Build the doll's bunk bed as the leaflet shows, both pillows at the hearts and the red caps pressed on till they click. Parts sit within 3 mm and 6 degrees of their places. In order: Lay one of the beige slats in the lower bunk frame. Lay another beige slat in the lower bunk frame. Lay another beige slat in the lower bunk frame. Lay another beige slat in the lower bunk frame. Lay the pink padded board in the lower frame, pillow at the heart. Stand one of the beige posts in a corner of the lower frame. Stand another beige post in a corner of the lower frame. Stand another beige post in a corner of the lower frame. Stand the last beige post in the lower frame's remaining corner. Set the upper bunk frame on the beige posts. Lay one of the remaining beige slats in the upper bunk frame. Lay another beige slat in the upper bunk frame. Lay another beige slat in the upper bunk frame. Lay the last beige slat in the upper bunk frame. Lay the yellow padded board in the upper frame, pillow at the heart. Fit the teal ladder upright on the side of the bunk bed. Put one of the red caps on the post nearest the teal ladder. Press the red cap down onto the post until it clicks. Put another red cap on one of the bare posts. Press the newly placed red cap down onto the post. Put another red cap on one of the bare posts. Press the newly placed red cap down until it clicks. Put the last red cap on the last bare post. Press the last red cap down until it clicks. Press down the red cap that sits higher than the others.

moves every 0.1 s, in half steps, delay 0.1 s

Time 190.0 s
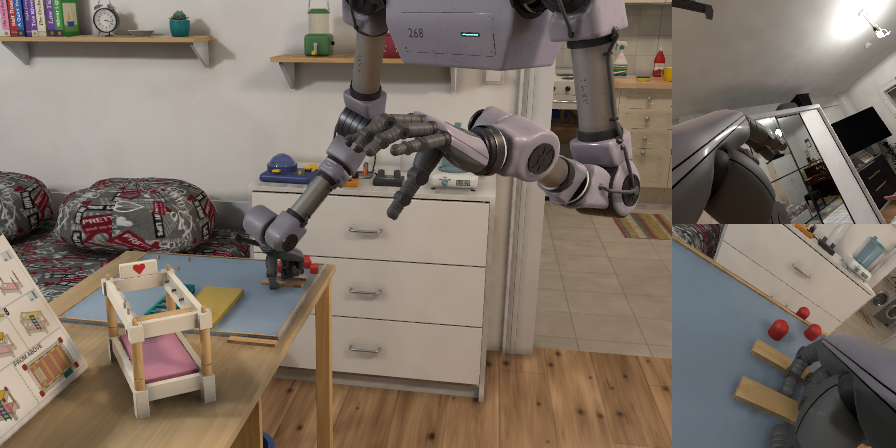C517 R464668683500600501540499592014t516526608i523568609m505543574r489540566l473537559e513565670 L513549472423554466541583539096t515512623i526395624m505394625r484394622l460398603e612573552

Rt500499500
hold
Rt500504500i500497500
Ri500496500
Ri500496500
Ri500496500
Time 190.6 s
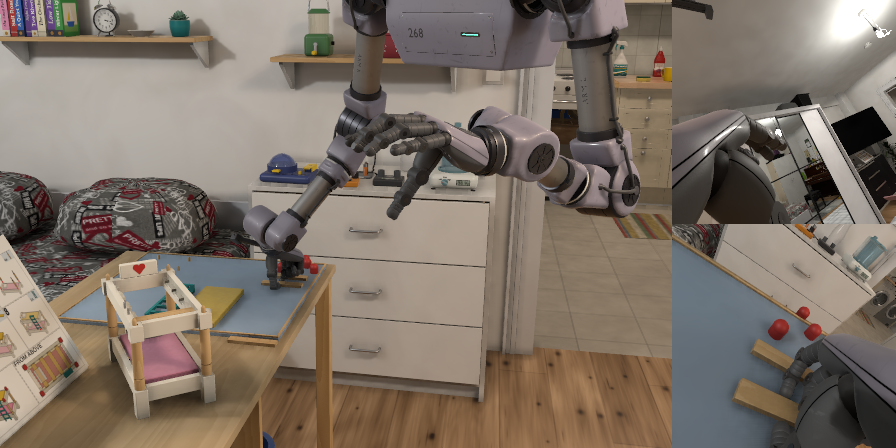C517 R464668683500600501540499592009t516529608i522564609m505543574r489540566l473537559e513565670 L513549472423554466541583539096t515512623i526395624m505394625r484394622l460398603e612573552

Rt500501500i500496500
Rt500502500i500495500
Rt500499500i500499500
Rt500502499i500498498m500500498r500500498l500501499
Rm500500497r500500497l500500497
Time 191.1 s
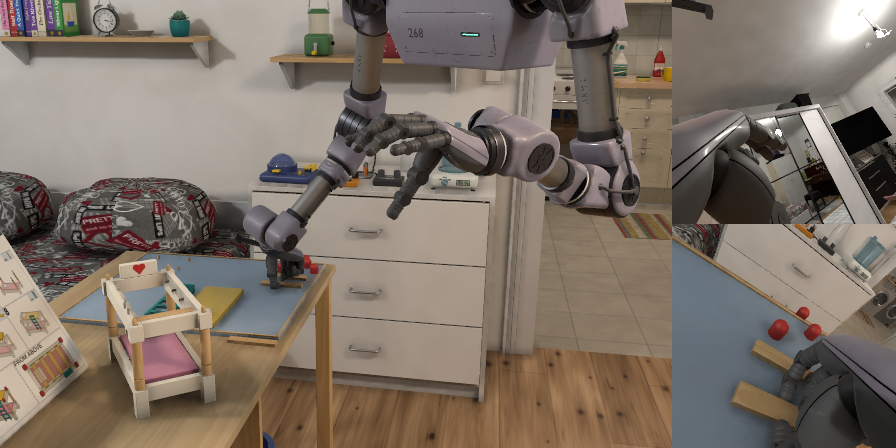C517 R464668683500600501540499592008t516530608i522561610m505543574r489540566l473537559e514565670 L513549472423554466541583539096t515512623i526395624m505394625r484394622l460398603e612573552

Rt501505499i500496499m500500497
Rm500500497r500500497l500500498
Rm500500497r500500497l500500498
Ri500496498m500500497l500500498
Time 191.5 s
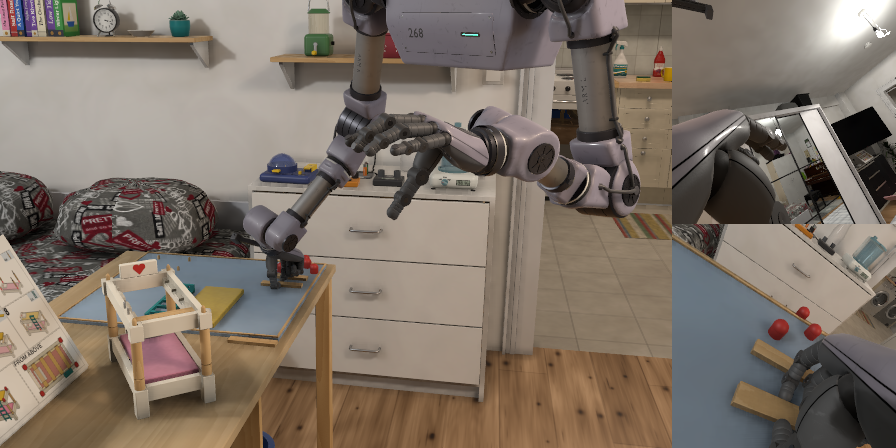C517 R464668683500600501540499592007t516530608i522561610m505543570r489540562l473537556e514565670 L513549472423554466541583539096t515512623i526395624m505394625r484394622l460398603e612573552

R500496500t500504499m500500497r500500497l500500498
R500486500m500500497l500501498
R499472497500498500500
R499460494497494501500m500501498r500501499
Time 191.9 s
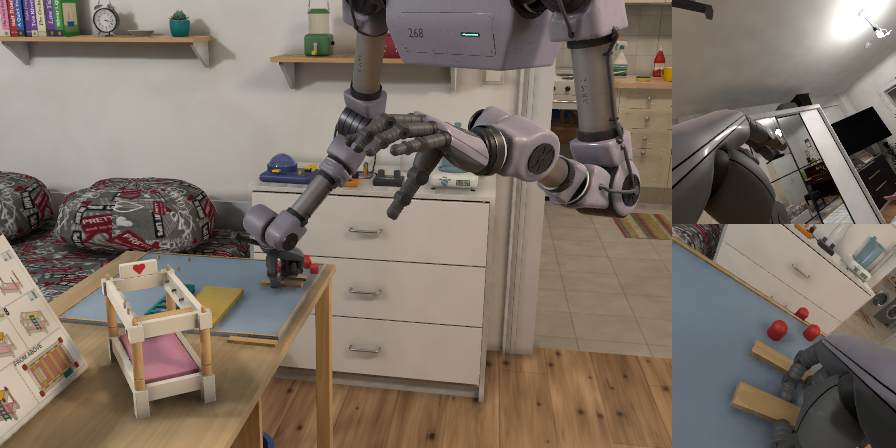C517 R464666683500600501540499592007t515530608i522561609m505544567r489540559l473538553e514564672 L513549472423554466541583539096t515512623i526395624m505394625r484394622l460398603e612573552

R497458486492488497500
R493462474487478494500m500501499l500501499
R489466462483470493500m500500499r500501499
R487466458481466492500
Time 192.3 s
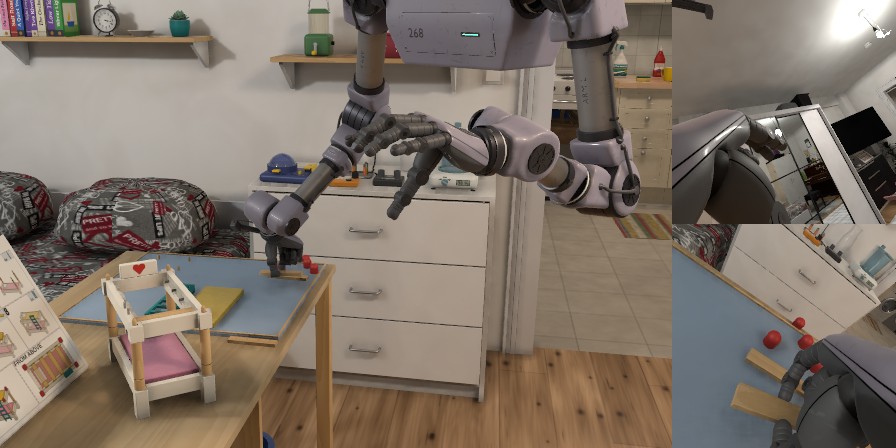C517 R464659680502600497532502595007t515531608i522561609m505545565r488541558l473539553e517561678 L513549472423554466541583539096t515512623i526395624m505394625r484394622l460398603e612573552

R489468459481466492500
R488466456478466493500
R490466457478466493500
R491468460481466492500
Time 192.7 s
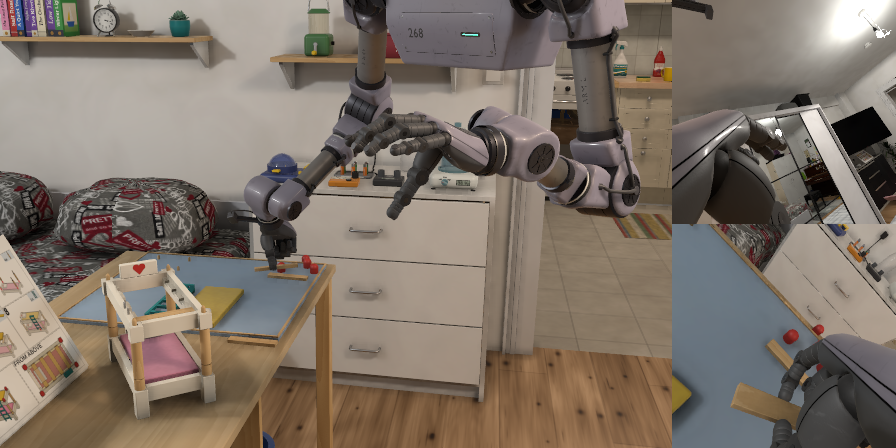C517 R462651670510598485508515599007t515531608i522561609m505544564r488542557l472539552e518557683 L513549472423554466541583539096t515512623i526395624m505394625r484394622l460398603e612573552

R488468456479466491500
R488466456479466491500
R488466456478466493500
R488466456478466493500
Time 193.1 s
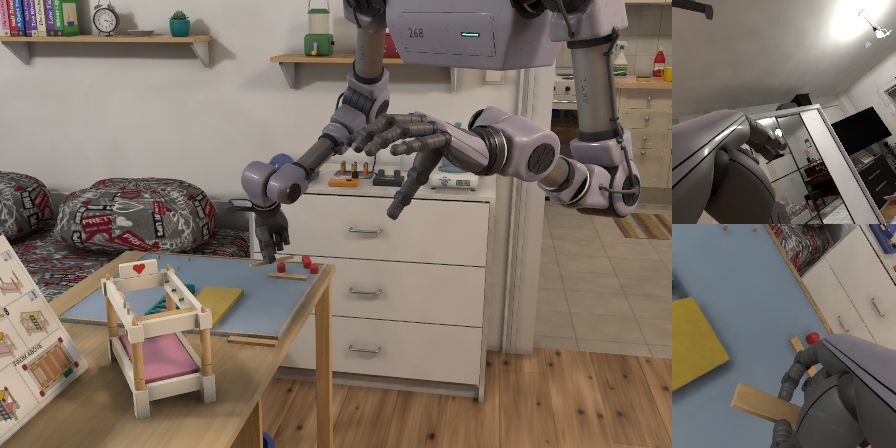C517 R460643660522594474483530594007t515531608i522561609m505544564r488542557l472539552e515551689 L513549472423554466541583539096t515512623i526395624m505394625r484394622l460398603e612573552

R488468456479466491500
R488468456481466492500
R488468456481466492500
R487466455478466493500
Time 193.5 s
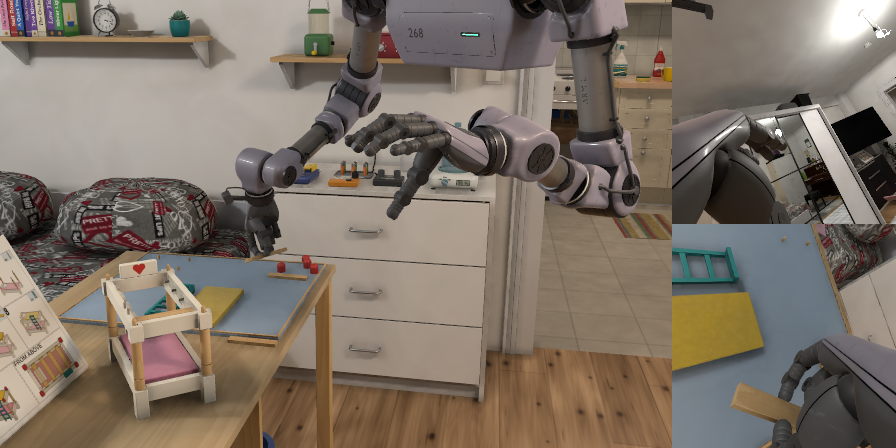C517 R458637651534588468463544582007t515531608i522561609m505544564r488542557l472539552e510547693 L513549472423554466541583539096t515512623i526395624m505394625r484394622l460398603e612573552

R487466455478466493500
R488468456481466492500
R489468455481466492500
R486466452479466491500
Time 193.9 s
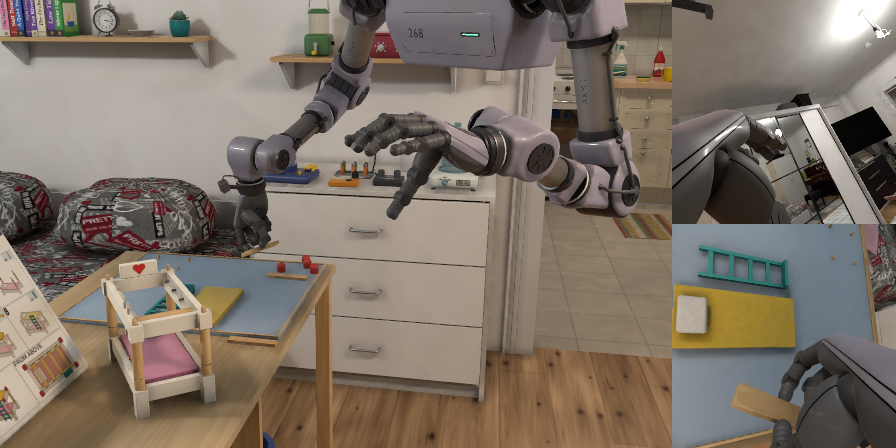C517 R457631643545582466450555567007t515531608i522561609m505544564r488542557l472539552e504545695 L513549472423554466541583539096t515512623i526395624m505394625r484394622l460398603e612573552

R487468455479466491500
R488468453478466493500
R488468453480466494500
R488468453480466494500
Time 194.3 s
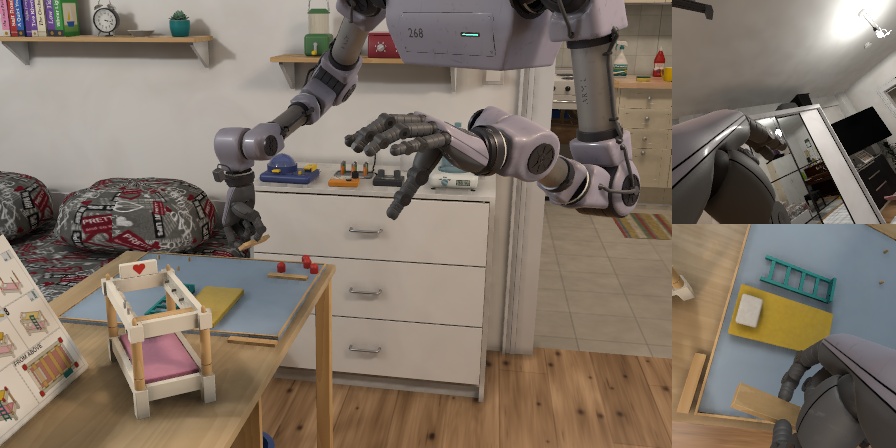C517 R455623632559574468439567541007t515531608i522561609m505544564r488542557l472539552e495542695 L513549472423554466541583539096t515512623i526395624m505394625r484394622l460398603e612573553

R488470453482466495500t502504498
R487474455482466498500
R487478455481466499500
R485480454482466502500
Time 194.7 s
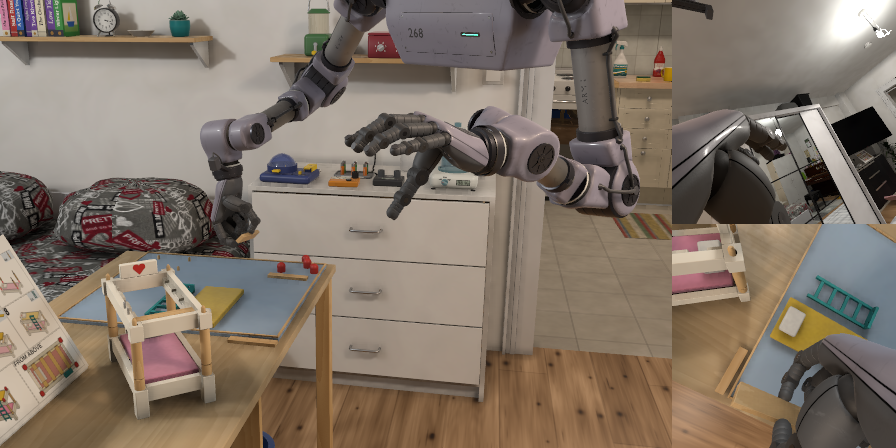C517 R452617623568568475433573516007t516531608i522561609m505544564r488542557l472539552e490544691 L513549472423554466541583539096t515512623i526395624m505394625r484394622l460398603e612573553

R484484456483466503500
R484486456482466505500
R484490458483468508500
R483492460483468511500
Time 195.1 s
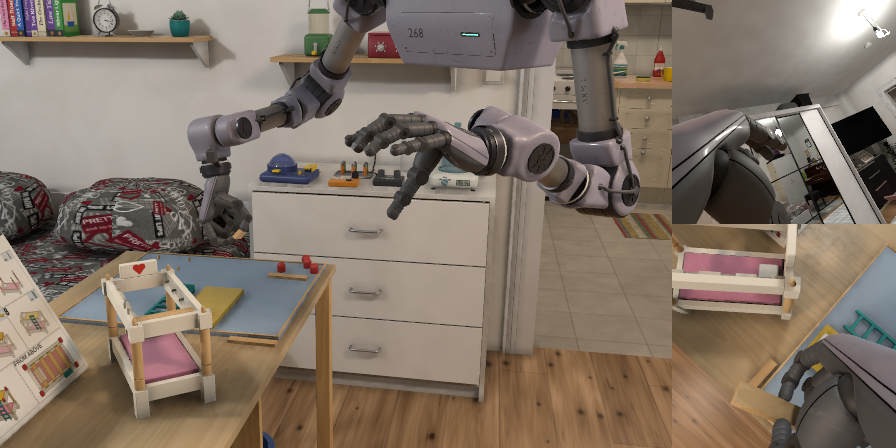C517 R450613615572567482431572493007t516531608i522561609m505544564r488542557l472539552e489549685 L513549472423554466541583539096t515512623i526395624m505394625r484394622l460398603e612573553

R483496460484468513500
R482498462484470513500
R481500463484470516500
R482502466486472517500
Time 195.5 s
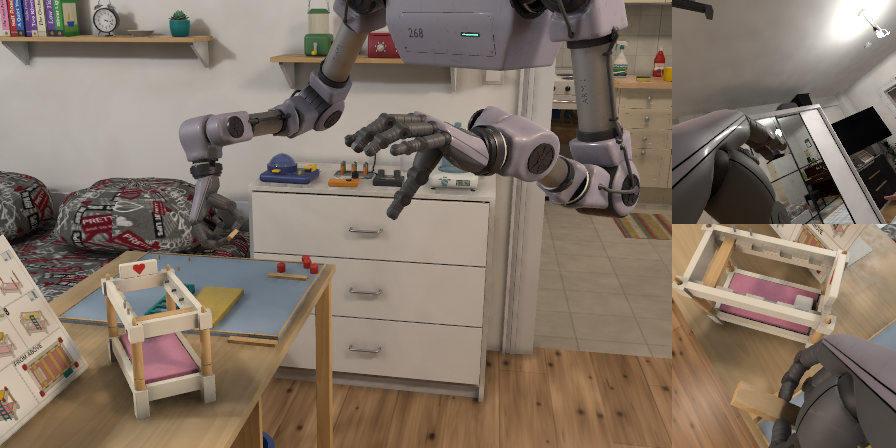C517 R446613607569572491430564469007t516531608i522561609m505544564r488542557l472539552e489555678 L513549472423554466541583539096t515512623i526395624m505394625r484394622l460398603e612573553

R483504465485472519500
R482506466485474519500
R482506466485474519500
R483506467485472519500
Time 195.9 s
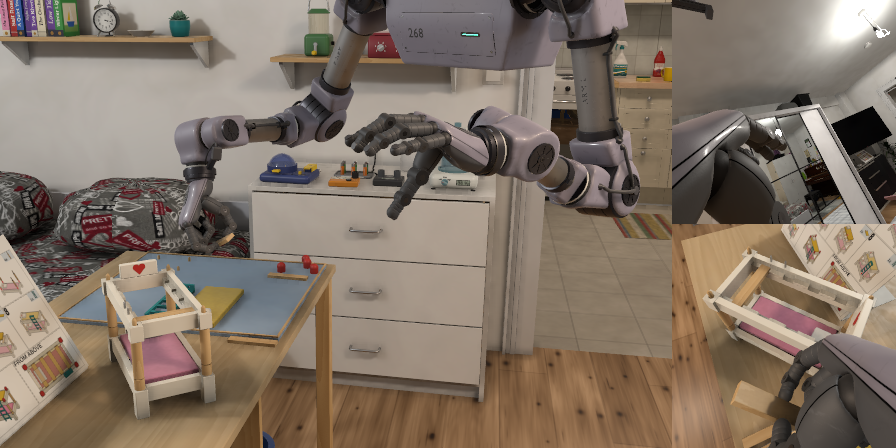C517 R442613600561579496431551449007t516531608i522561609m505544564r488542557l472539552e490560671 L513549472423554466541583539096t515512623i526395624m505394625r484394622l460398603e612573553

R482506469484472521500
R482506469484472521500
R482506469485474519500
R482506466485474519500
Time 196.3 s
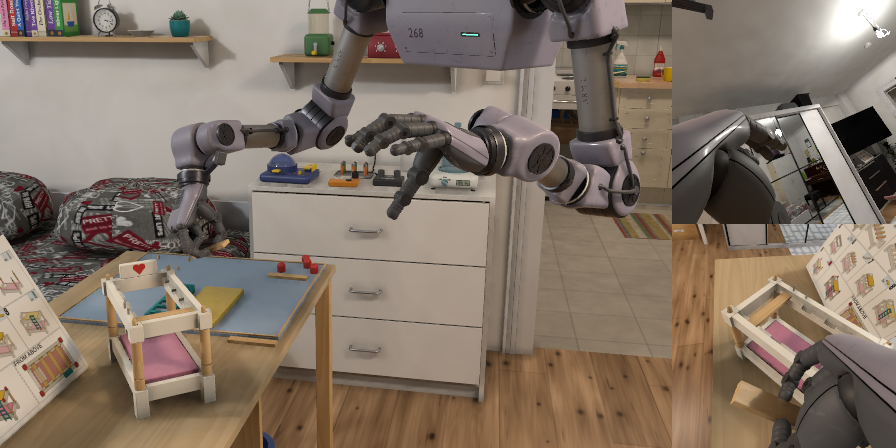C517 R438615593549587498438533429007t516531608i522561609m505544564r488542557l472539552e491564664 L513549472423554466541583539096t515512623i526395624m505394625r484394622l460398603e612573553

R482506466485472519500
R483506467485472519500
R484506470485474519500
R484506470485474519500
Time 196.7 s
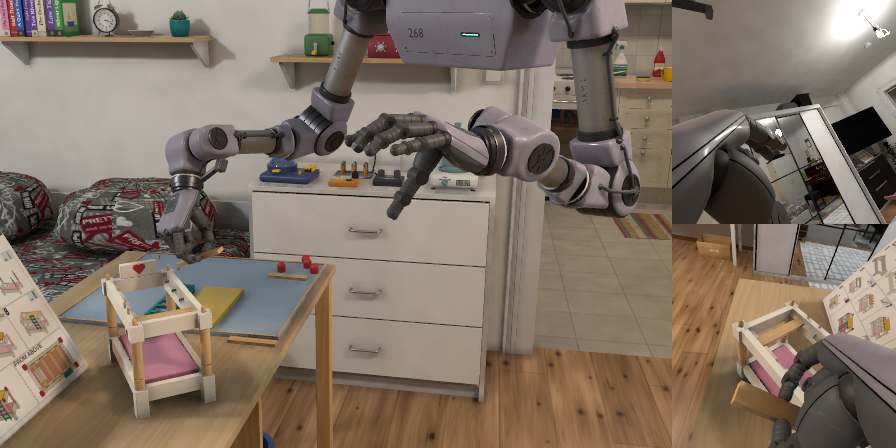C517 R434617587539592497449519416007t516531608i522561609m505544564r488542557l472539552e490566659 L513549472423554466541583539096t515512623i526395624m505394625r484394622l460398603e612573553

R482506469485474519500
R482506469483472518500
R482506469485472519500
R482506469485472519500
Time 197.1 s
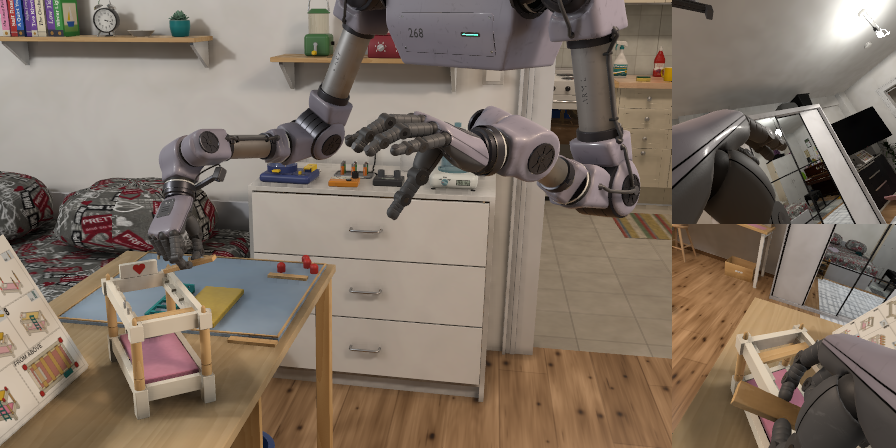C517 R430618580528596493465503407007t516531608i522561609m505544564r488542557l472539552e489567655 L513549472423554466541583539096t515512623i526395624m505394625r484394622l460398603e612573553

R483506467485474519500
R481506471485474519500
R483508472485472519500
R481508471485472519500
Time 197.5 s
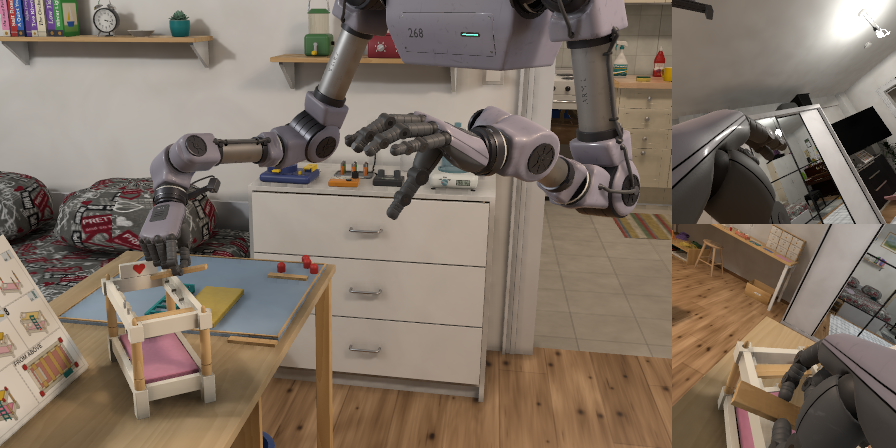C517 R426620573515598486487488402007t516531608i522561609m505544564r488542557l472539552e485567648 L513549472423554466541583539096t515512623i526395624m505394625r484394622l460398603e612573553

R485506476487478516500
hold
hold
hold
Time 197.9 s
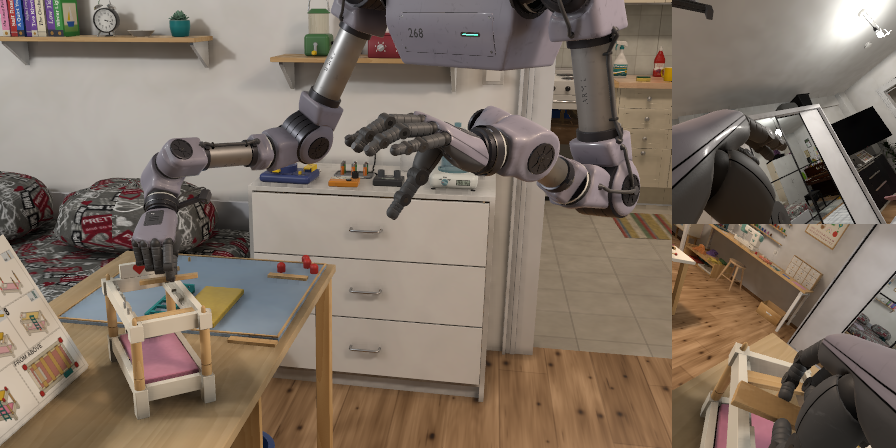C517 R423621568509598480501480402007t516531608i522561609m505544564r488542557l472539552e483567645 L513549472423554466541583539096t515512623i526395624m505394625r484394622l460398603e612573553

R500500500
R499500497499498502500
R494504487493488507500
R487506477488480514500
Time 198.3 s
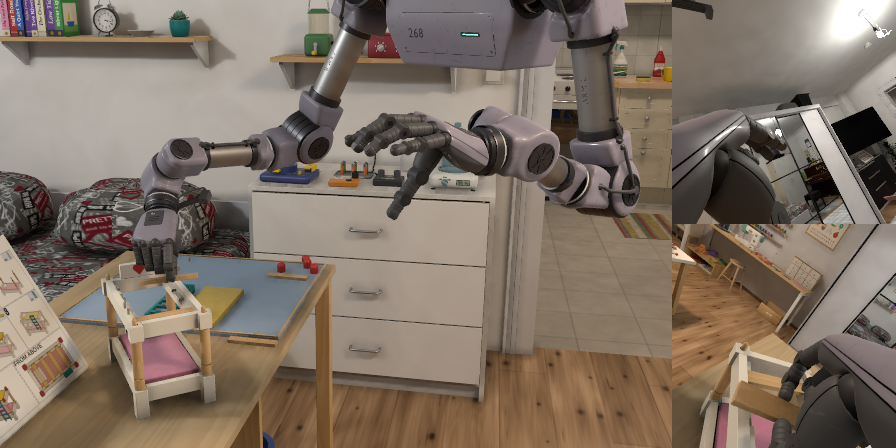C517 R423621567508597479504478402007t516531608i522561609m505544564r488542557l472539552e482567644 L513549472423554466541583539096t515512623i526395624m505394625r484394622l460398603e612573552

R481508471486474517500
R483506472486474517500t500503499
R487506477488478514500
R489504483492484512500
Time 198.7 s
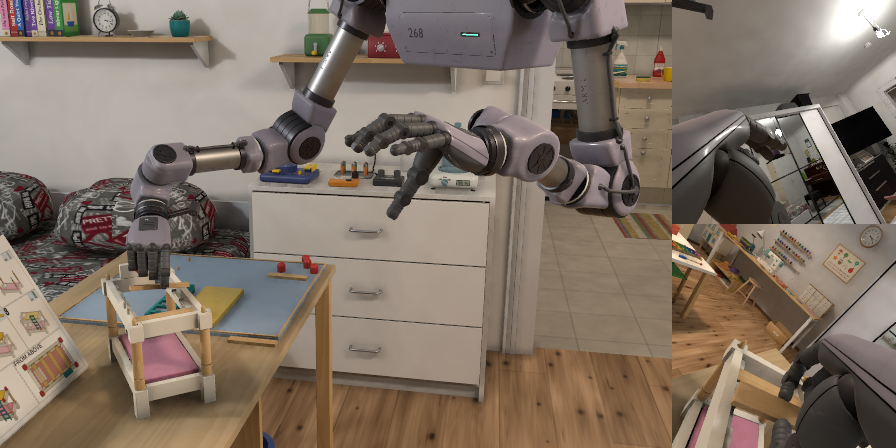C517 R420622562502596471522471407007t516530608i522561609m505544564r488542557l472539552e479566639 L513549472423554466541583539096t515512623i526395624m505394625r484394622l460398603e612573553

R494502491496492507500
hold
hold
R500500500
R500502500
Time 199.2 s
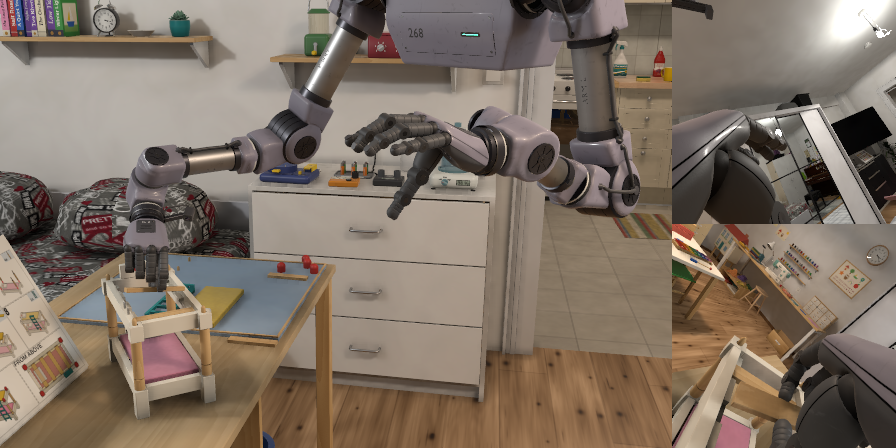C517 R419623560500595468528470409007t515530608i522561609m505544564r488542557l472539552e477565636 L513549472423554466541583539096t515512623i526395624m505394625r484394622l460398603e612573553

R500510500494500498500
R499516502491500496500
R499516504492502497500
R503514502
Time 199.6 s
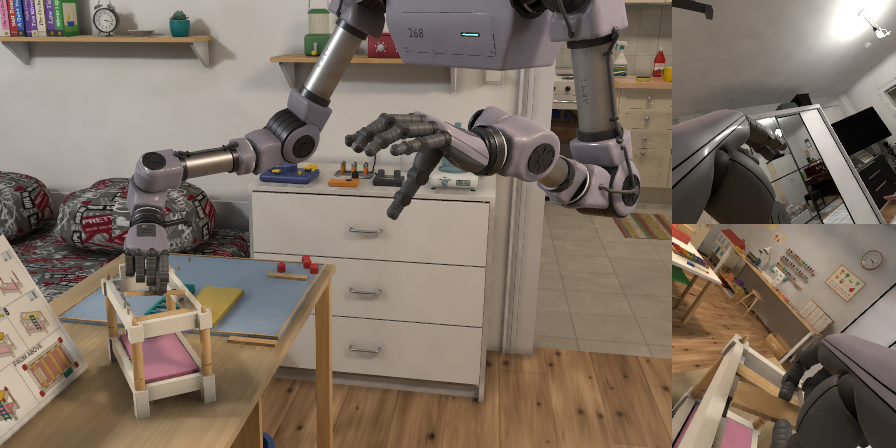C517 R418625560501593464527465410007t515530608i522561609m505544564r488542557l472539552e476565635 L513549472423554466541583539096t515512623i526395624m505394625r484394622l460398603e612573552

R506514502
R504512501501500498500
R500510500504500493500
R498510499506500487500
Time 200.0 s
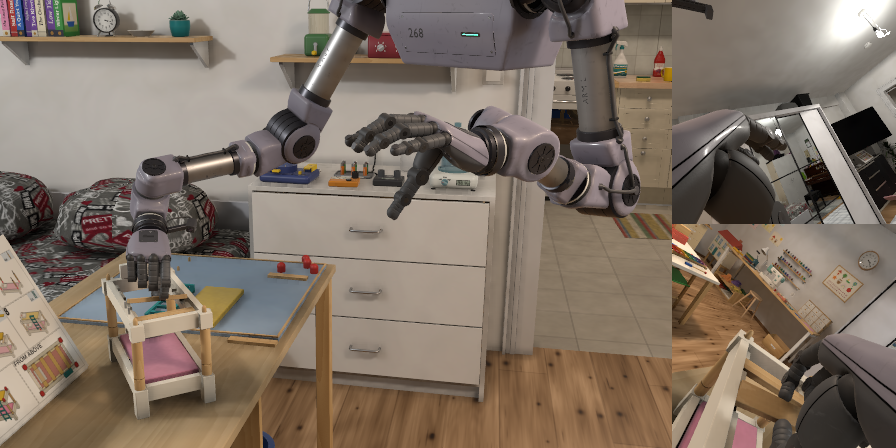C517 R419628561503594465526465410007t515530608i522561609m505544564r488542557l472539552e476565634 L513549472423554466541583539096t515512623i526395624m505394625r484394622l460398603e612573552

R498510499508500481500
R497510501511500481500
R496506502509500487500
R495502504
